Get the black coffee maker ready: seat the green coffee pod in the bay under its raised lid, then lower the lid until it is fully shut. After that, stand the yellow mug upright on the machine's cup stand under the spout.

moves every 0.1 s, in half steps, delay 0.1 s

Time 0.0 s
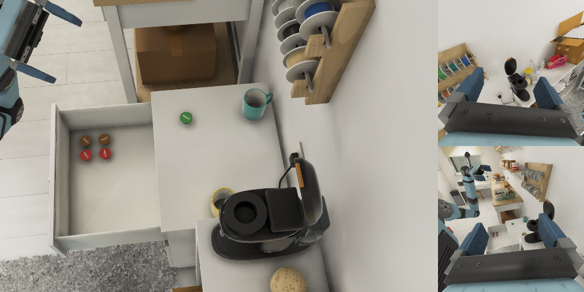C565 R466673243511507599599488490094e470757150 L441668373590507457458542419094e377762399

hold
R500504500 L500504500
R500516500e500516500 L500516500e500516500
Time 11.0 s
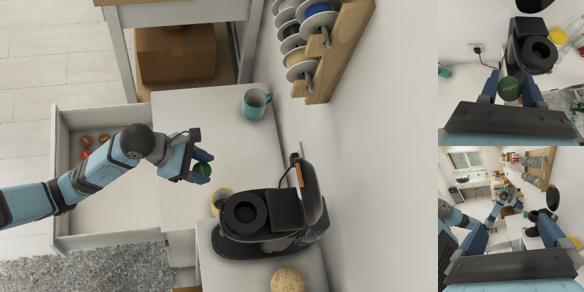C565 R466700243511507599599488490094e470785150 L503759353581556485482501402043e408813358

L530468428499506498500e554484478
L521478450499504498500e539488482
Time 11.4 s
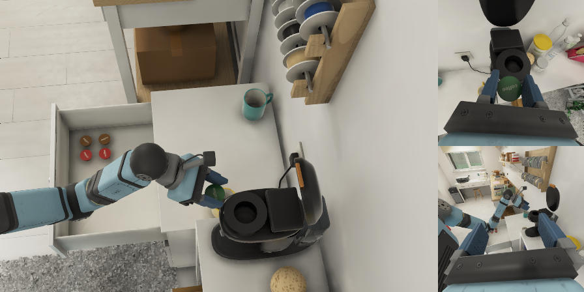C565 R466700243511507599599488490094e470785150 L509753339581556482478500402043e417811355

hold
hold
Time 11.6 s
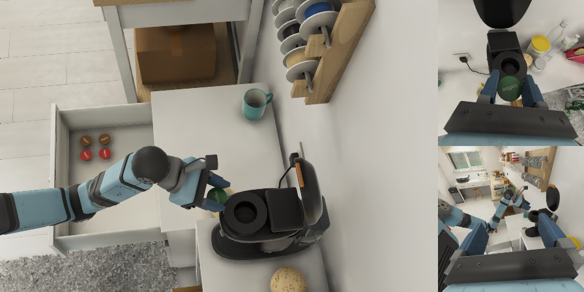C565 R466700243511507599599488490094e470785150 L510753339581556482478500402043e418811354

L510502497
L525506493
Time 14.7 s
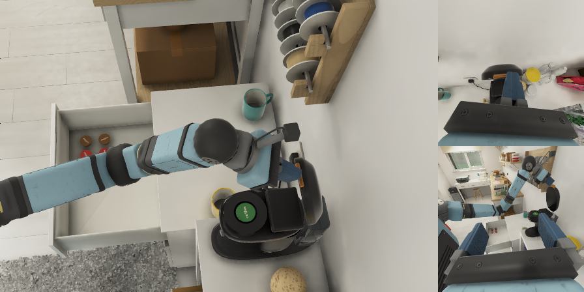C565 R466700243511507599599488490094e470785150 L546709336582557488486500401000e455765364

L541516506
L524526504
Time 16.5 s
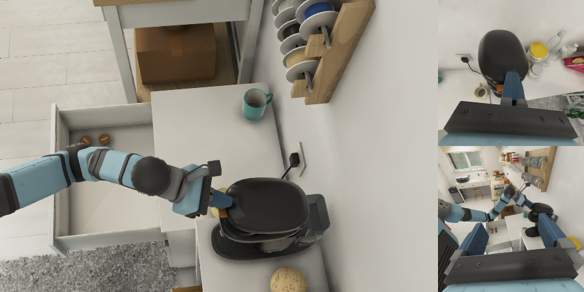C565 R466700243511507599599488490094e470785150 L510751333582556489487500401000e415798377

L493544501e466522499
L494536499
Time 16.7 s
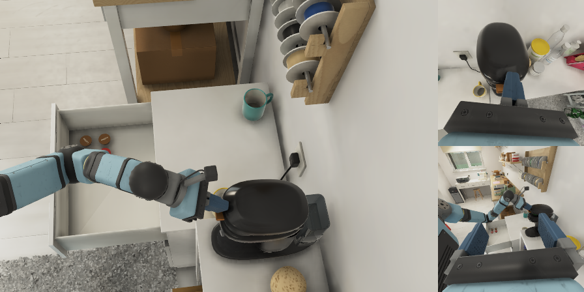C565 R466700243511507599599488490094e470785150 L509756333582556489487500401000e411800377

L497528500
L499522498
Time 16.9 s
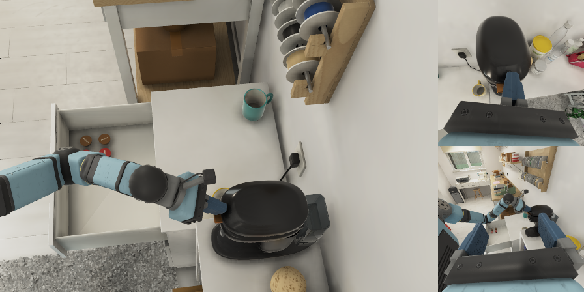C565 R466700243511507599599488490094e470785150 L509759333582556489487500401000e409802377

L500516500
L500514500
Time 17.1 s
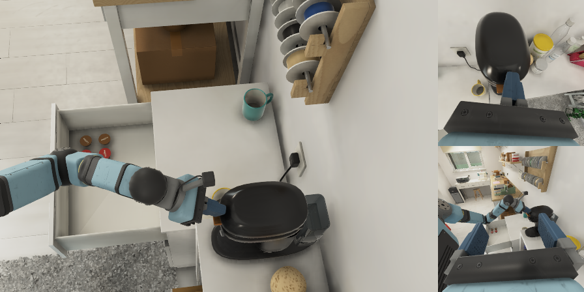C565 R466700243511507599599488490094e470785150 L509761333582556489487500401000e407802377

L498508501
hold
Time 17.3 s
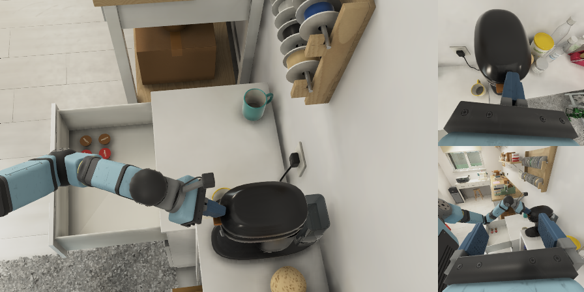C565 R466700243511507599599488490094e470785150 L508761333583555489487500401000e407803377

hold
L503506500
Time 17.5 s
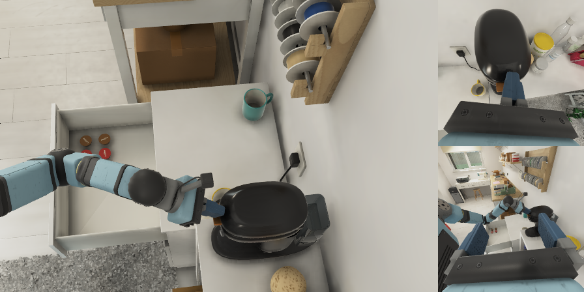C565 R466700243511507599599488490094e470785150 L508761333583555489487500401000e407803377

L500506500501500502510
L489500499501500502506
L476496499500500500513
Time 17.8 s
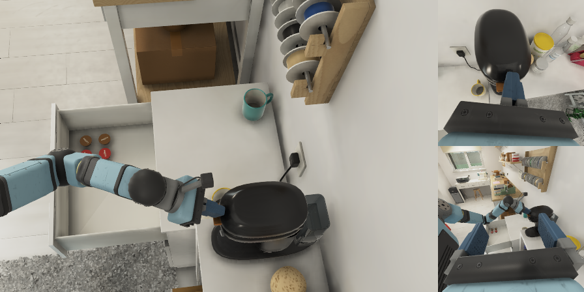C565 R466700243511507599599488490094e470785150 L507761333582556489487500401003e406803377

L455500508499502498500
L442510520500502497516
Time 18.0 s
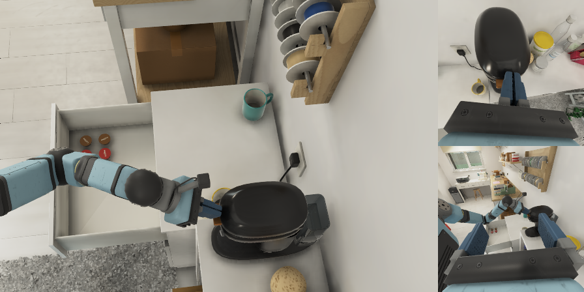C565 R467700243511507599599488490094e470785150 L503761334583555488486500401013e402803379

L461540538499502493500
L488572553498504491506
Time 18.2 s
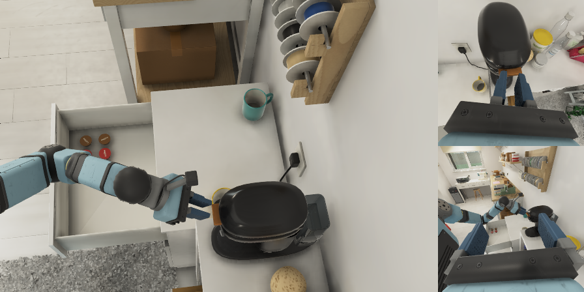C565 R466700243511507599599488490094e470785150 L498763336584554488486501401018e392804381

L502588560498504491500e398518504
L502588560500504490506
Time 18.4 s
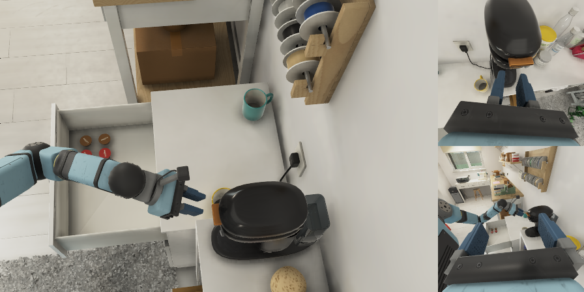C565 R466700243511507599599488490094e470785150 L498772342585551486484500401024e381806382

L500588558500502490500
L500588558500502490506
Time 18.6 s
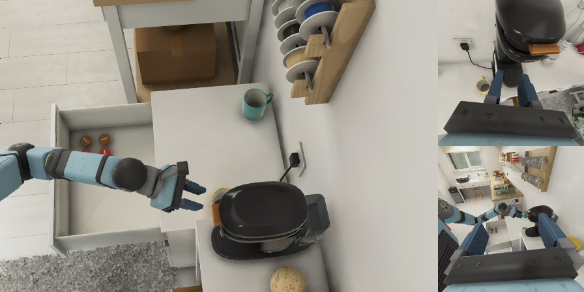C565 R466700243511507599599488490094e470785150 L498784351587547485482501402030e371807382

L502590557500504490500
L501592553498504488506
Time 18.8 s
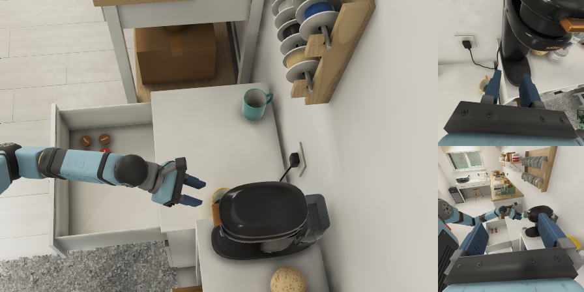C565 R466700243511507599599488490094e470785150 L498792356588544484481501402036e364806383

L499594547498502488500
L500596541498502491508
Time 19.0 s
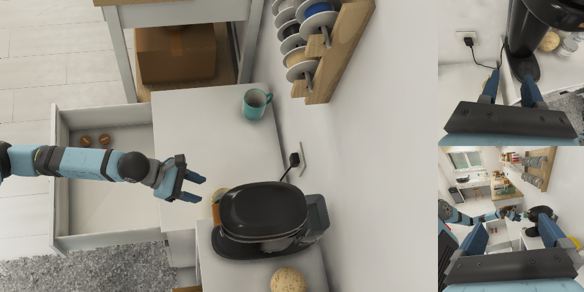C565 R466700243511507599599488490094e470785150 L498802361590540482480501402042e358806383

L499598534498500491500
L497602528498496488514e481494502
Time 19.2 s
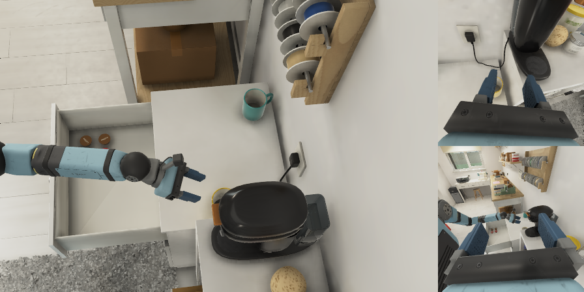C565 R466700243511507599599488490094e470785150 L498813366591537481479501402050e356804384

L496602524499484486500e482528461
L497602518499474486514e485566410
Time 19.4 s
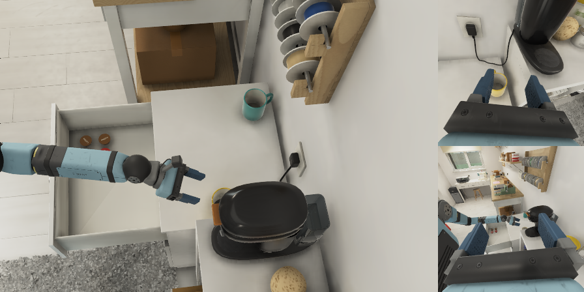C565 R466700243511507599599488490094e470785150 L497827369594530486485502401064e354806381

L496604508499470486500
L494604502498470484512
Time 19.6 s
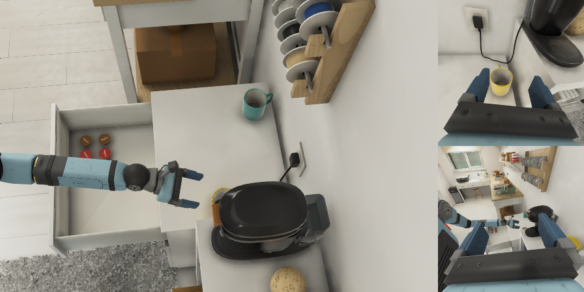C565 R466700243511507599599488490094e470785150 L497839371597525496496502400078e353815369

L493598495499470486500
L494586492498474488504
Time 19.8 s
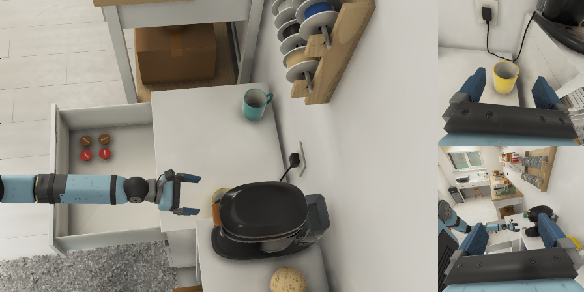C565 R466700243511507599599488490094e470785150 L496847371598520504504501400090e353821357

L495562491498480491500
L498538494499488496500
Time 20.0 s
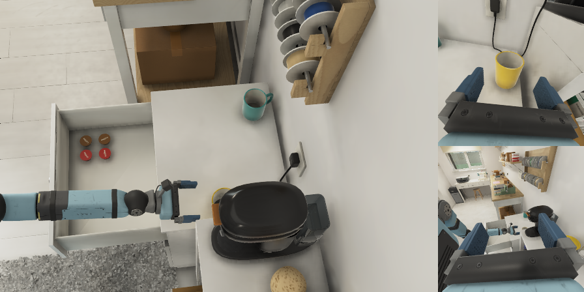C565 R466700243511507599599488490094e470785150 L495856370598516513513501401094e354824349

L499518496500494497500
hold
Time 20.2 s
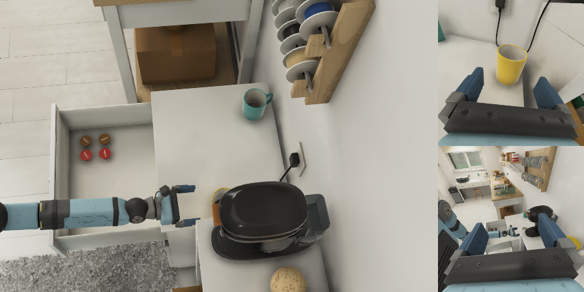C565 R466700243511507599599488490094e470785150 L495859369597515517517500401094e355825347

hold
hold
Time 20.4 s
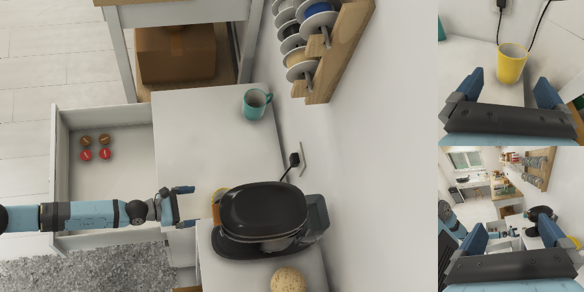C565 R466700243511507599599488490094e470785150 L495860369597514517517500402094e355825346

L511504501
L524510504
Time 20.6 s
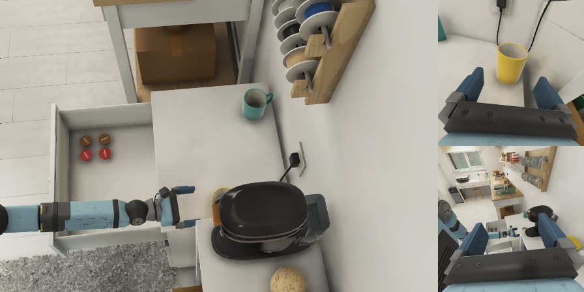C565 R466700243511507599599488490094e470785150 L496860369597514517517500402094e356825347

L541520506
L555528508
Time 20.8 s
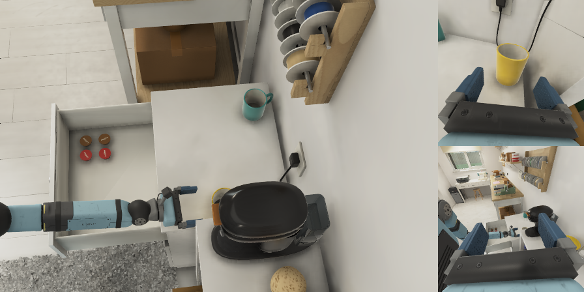C565 R466700243511507599599488490094e470785150 L501862370597514517517500402094e361825348

L555526508
L547520508
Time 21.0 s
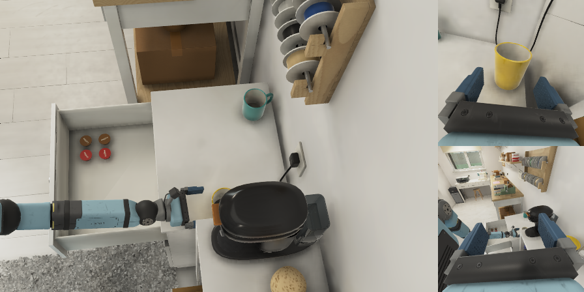C565 R466700243511507599599488490094e470785150 L505864370598514517517500402094e368825350

L539512507
L532508505
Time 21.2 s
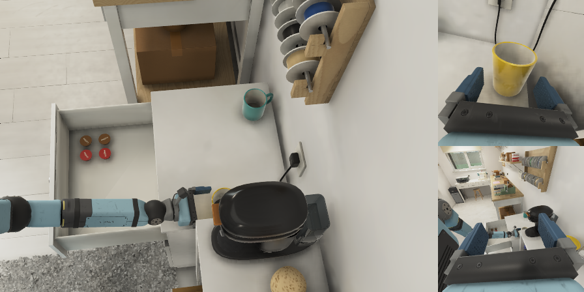C565 R466700243511507599599488490094e470785150 L511867372598514517517500402094e373824352

L528506503
L529504505e530498499
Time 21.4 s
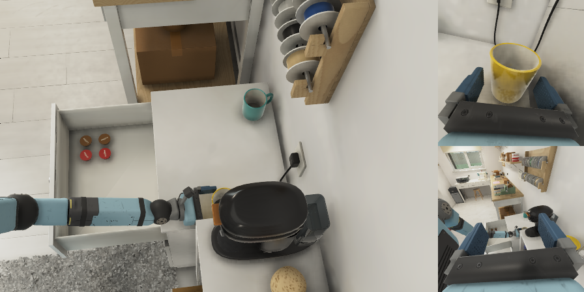C565 R466700243511507599599488490094e470785150 L514867372597514517517500402094e377824353

L527502504e527498499
L520500502e521498501
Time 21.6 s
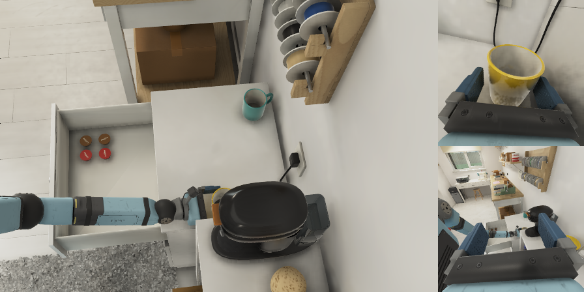C565 R466700243511507599599488490094e470785150 L517868373597514517517500402094e381824353

L511500501e511498501
Le504500499
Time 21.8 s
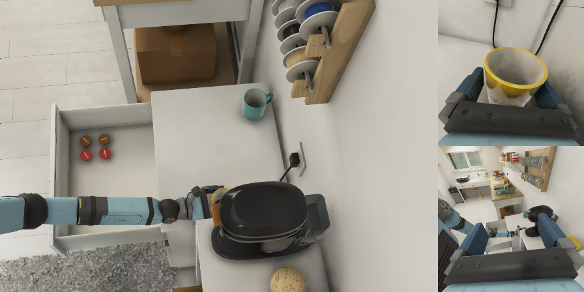C565 R466700243511507599599488490094e470785150 L519868373597514517517500402094e382823353

hold
L500500500500500500460
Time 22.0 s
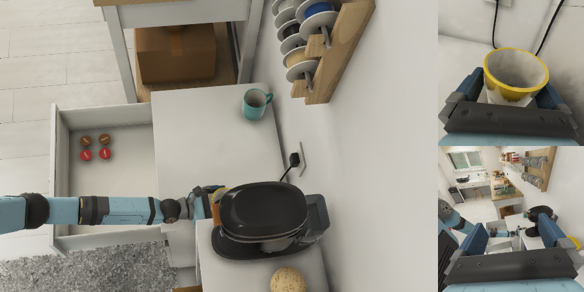C565 R466700243511507599599488490094e470785150 L519868373597514517517500402094e382823353

L500500500500500500460
L500500500500500500460
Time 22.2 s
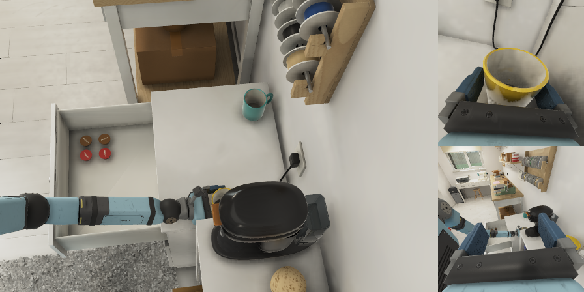C565 R466700243511507599599488490094e470785150 L519868373597514517517500402086e382823353

L500500500500500500460
L500500500500500500490
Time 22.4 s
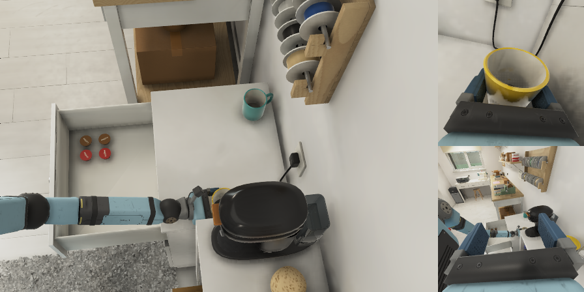C565 R466700243511507599599488490094e470785150 L519868373597514517517500402076e382823353

L500500500500500500490
L500500500500500500490
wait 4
L497486500
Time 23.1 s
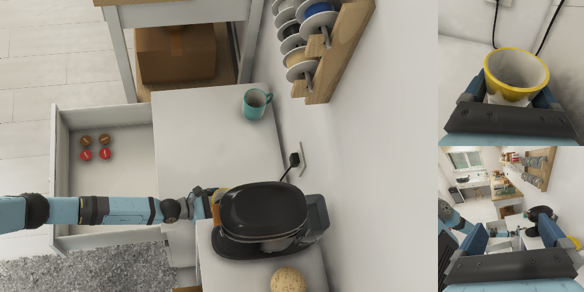C565 R466700243511507599599488490094e470785150 L519868373597514517517500402076e382823353

L496470501
L496442501500500500500
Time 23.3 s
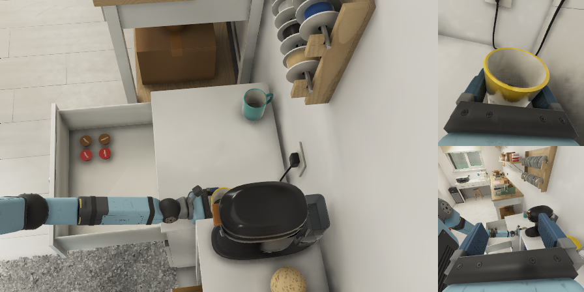C565 R467700243511507599599488490094e470785150 L519863373597515517517500402076e380824352

L494418502500502500500
L497404505500514497500
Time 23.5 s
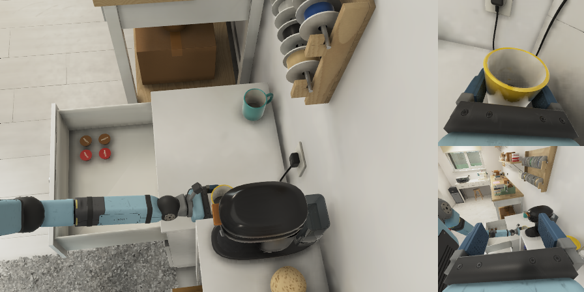C565 R466700243511507599599488490094e470785150 L518853373598515515515500401076e377825349

L501400507500528497500
L505404509500532500500
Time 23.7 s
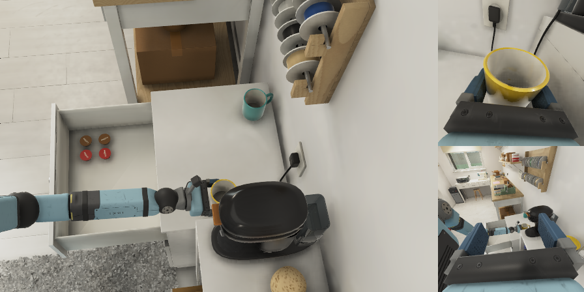C565 R466700243511507599599488490094e470785150 L518845374599514507507500400076e374820362

L505410506500532500500
L503412500500534500500
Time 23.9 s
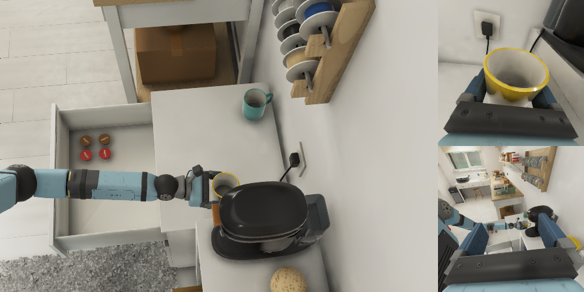C565 R466700243511507599599488490094e470785150 L519835374599514495495500400076e375810379

L496414495500534500500
L486422488500534500500
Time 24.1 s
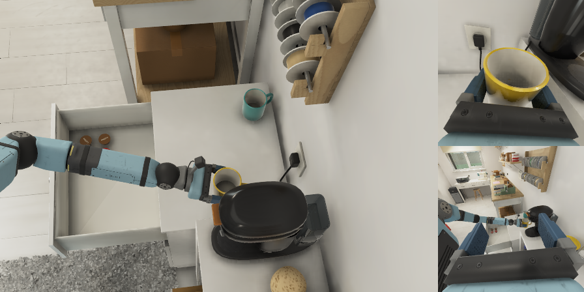C565 R466700243511507599599488490094e470785150 L519826373597514482482500402076e378793396

L477432477500536500500
L472446471500536500500
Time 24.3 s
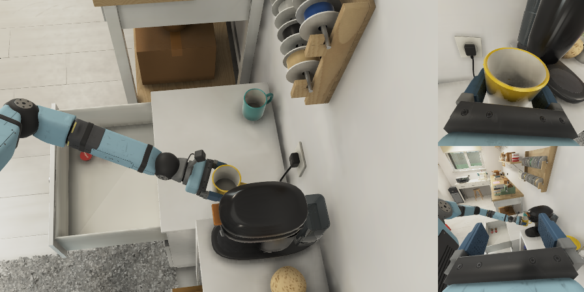C565 R466700243511507599599488490094e470785150 L517818370594514469469500405076e383775407

L470458465500536500500
L468466459500536500500
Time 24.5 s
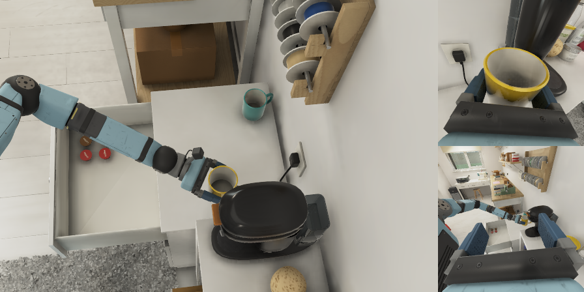C565 R466700243511507599599488490094e470785150 L513813366589514457456500410076e386763412

L464470455500536500500
L463474450500534500500
